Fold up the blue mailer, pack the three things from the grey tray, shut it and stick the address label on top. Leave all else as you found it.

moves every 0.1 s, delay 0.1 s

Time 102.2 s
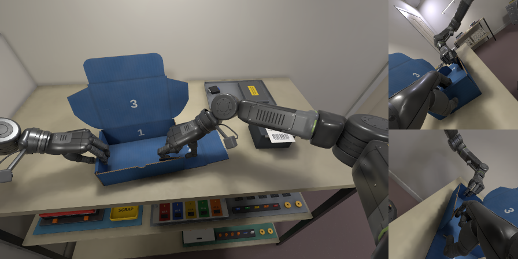C547 R483626334480598496405480476029t516516607i516577608m506544574r490540566l479539560e584577313 L427623331537592512410538478004t513461622i524442625m506441625r489453560l478458550e369584249 E487542

R500499497e501499499
R501497506e499499501
R506490517e499496502
R514482525e502493501
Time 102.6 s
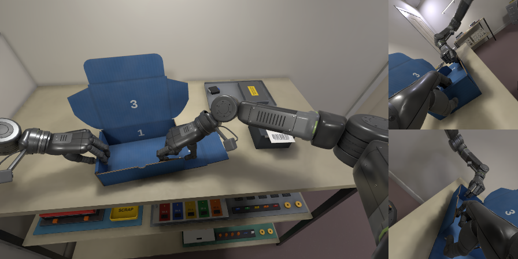C547 R483624335480598496405479476030t516516607i516578607m506544574r490540566l479539560e584576313 L427623331537592512410539478004t513461622i524442625m506441625r489453560l478458550e369583249 E487542

R522475525e508489499
R527472519e513487496
R533475522e513487496
R540479534500500498500i500499500
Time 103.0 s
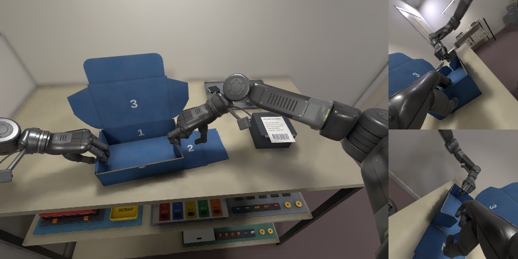C547 R494614345480598496405479476030t516516607i516578607m506544574r490540566l479539560e589572312 L427624331537592512410538478004t513461622i524442625m506441625r489453560l478458550e369583249 E487542

R544497537500500497500
R547518531
R542540519
R533552511500500499500e505517493
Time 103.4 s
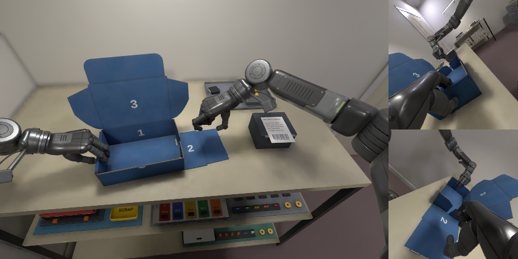C547 R512619357482598496405481476030t516516607i516577608m506544574r490540566l479539560e592573309 L427623331537592512410538478004t513461622i524442625m506441625r489453560l478458550e369583249 E487542

R520544506
R508522503
hold
hold
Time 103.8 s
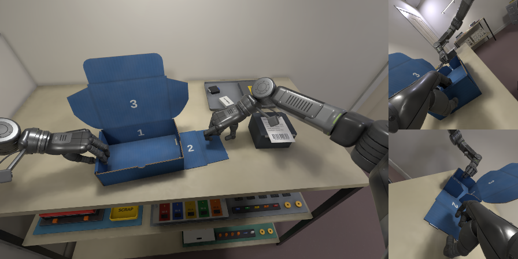C547 R517631358482598496405482476029t516516607i516577608m506544574r490540566l479539560e592577308 L427623331537592512410538478004t513461622i524442625m506441625r489453560l478458550e369583249 E487542

hold
hold
hold
R500500501
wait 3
R499506500501499498500 Lt505477490i497514494m500512493r500502499l501500501
R498511500501499496500 Lt507466481i496520490m499518489
